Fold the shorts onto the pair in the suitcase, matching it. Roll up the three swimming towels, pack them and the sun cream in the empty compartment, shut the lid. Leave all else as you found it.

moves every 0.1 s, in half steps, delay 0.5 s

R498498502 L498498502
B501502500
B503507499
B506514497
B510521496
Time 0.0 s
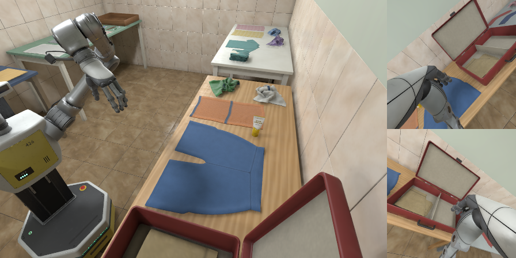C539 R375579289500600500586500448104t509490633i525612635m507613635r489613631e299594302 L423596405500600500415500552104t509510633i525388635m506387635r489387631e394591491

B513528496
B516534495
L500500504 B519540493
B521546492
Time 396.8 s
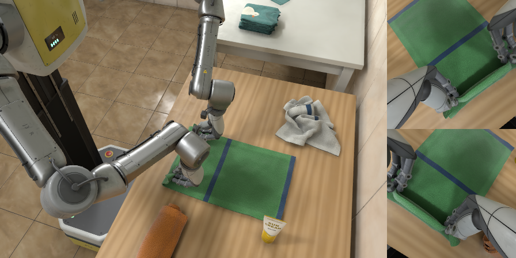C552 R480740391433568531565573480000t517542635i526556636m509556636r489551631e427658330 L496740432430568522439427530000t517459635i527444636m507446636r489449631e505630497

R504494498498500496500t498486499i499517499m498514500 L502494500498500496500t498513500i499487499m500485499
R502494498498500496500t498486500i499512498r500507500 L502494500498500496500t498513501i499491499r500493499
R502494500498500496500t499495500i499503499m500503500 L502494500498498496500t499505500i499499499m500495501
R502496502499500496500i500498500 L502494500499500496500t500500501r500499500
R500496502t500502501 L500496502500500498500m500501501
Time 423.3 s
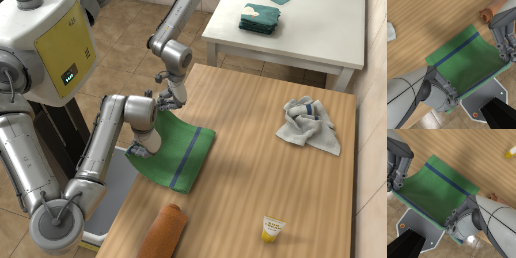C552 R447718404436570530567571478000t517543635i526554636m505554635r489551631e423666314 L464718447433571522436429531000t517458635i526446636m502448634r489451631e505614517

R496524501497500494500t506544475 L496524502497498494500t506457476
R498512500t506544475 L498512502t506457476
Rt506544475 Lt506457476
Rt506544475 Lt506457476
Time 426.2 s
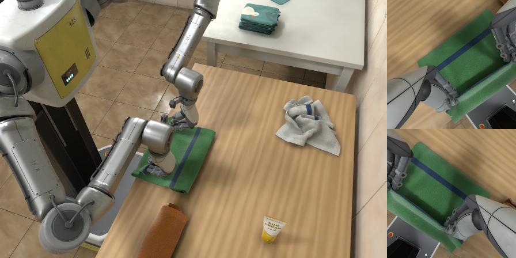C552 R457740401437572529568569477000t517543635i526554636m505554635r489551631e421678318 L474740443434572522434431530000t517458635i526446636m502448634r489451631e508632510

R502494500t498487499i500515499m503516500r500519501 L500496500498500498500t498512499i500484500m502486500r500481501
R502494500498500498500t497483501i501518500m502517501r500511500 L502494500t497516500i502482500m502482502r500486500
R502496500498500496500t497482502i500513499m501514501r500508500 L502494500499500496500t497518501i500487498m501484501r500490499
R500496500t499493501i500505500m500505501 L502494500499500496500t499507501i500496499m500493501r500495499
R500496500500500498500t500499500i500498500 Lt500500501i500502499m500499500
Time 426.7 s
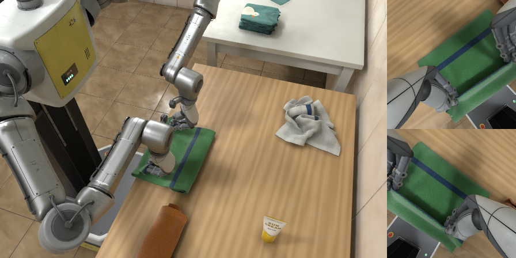C552 R457740401437572529568569477000t517543635i525555636m503554635r489552631e421678318 L474740443434572522434431530000t517458634i525445636m505447634r489449631e508632510

Rt500502500m500498500 L500496500m500502500
R500496502 Lt500498500
hold
hold
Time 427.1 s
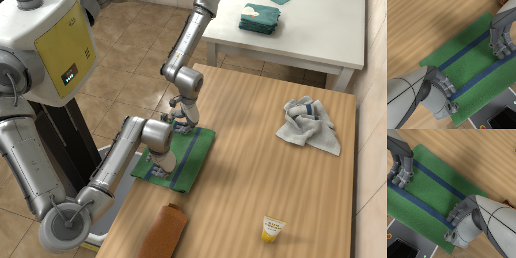C552 R458739400438573528570568476027t515529634i525574636m507572635r488570632e421678318 L475739443436573521433432530028t515471634i525426636m507428635r489431632e508631510

R498498500498500498500t500501500 L498498502500500498500r500499500
R500496500498500496500t500497500i500503500m500503500r500503499 L500496500498500496500t499504499i500496500m500496500r500496500
R502492500497500494500t499494500i500507500m500507500r500506499 L502492500497500492500t499508499i500492500m500493500r500492500
R504486498495500491500t498490500i500510500m500510500r500509500 L504486499497502490500t498510500i500490501m500490501r500490500
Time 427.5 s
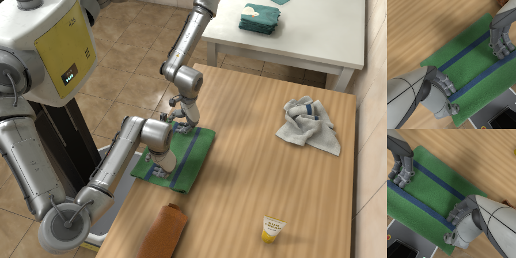C552 R458739400439574528570567476027t515528634i525572636m507572636r488573632e421677318 L475739443436574521433433530028t515471635i525428635m507427635r489427631e508631511

R506482497494498487500t498489500i500511500m500511500r500511500 L506482497496502486500t498511500i500489500m500489500r500489500
R509478495492498483500t498489500i500511500m500511500r500511500 L509480493496500482500t498511500i500489500m500489500r500489500
R513476494490498481500t498489500i500511500m500511500r500511500 L511478493494500481500t498511500i500489500m500489500r500489500e498490500
R515476494490498481500t498489500i500511500m500511500r500511500e510484499 L515476492493502479500t498511500i500489500m500489500r500489500
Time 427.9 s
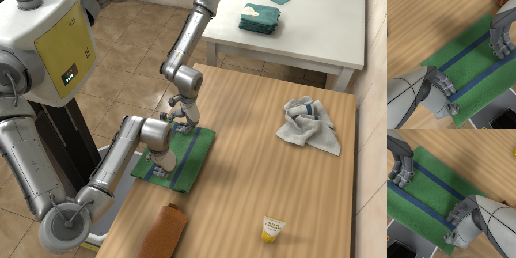C552 R459739400439575528571566475027t515529634i525572636m507572635r488573632e421677318 L475739443437575521432434531027t515471634i525428635m507427635r489427631e508631511

R517476492492496481500t498489499i500511499m500511500r500511500 L517474492493504479500t498511500i500490500m500489500r500489500
R521476491492496481500t499492499m500508500r500508500 L519476490493504479500r500493500
R523478491490496481500r500505500 L521478489493502479500
R523480489489496479500i500502500 L523480489493502479500
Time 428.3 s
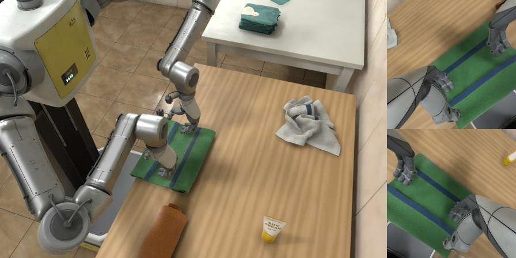C552 R461735399447582523577557473053t513516635i525586636m507586635r488586631e421676317 L478735442445581519425442533055t513484634i525413635m507413635r489413631e508630512

R525484489491496479500t500499500 L525482489493504479500
R527488487491498479500 L525488487492504481500
R529492486491498479500 L527494487492504481500
R529498486491496479500 L529498486491502479500
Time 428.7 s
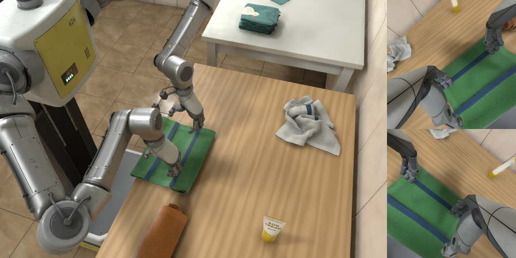C552 R466731397460590516585543471079t511503634i525599635m507599636r488599631e423673316 L483731439460590516418457538081t511497634i525401635m507400635r488399631e508627513

R529500486494496481500 L530500486489502479500e500518500
R527498487496496482500 L529500488492504483500
R523498487496498484500 L523498489492504487500
R517498492497498488500 L517498490495502489500
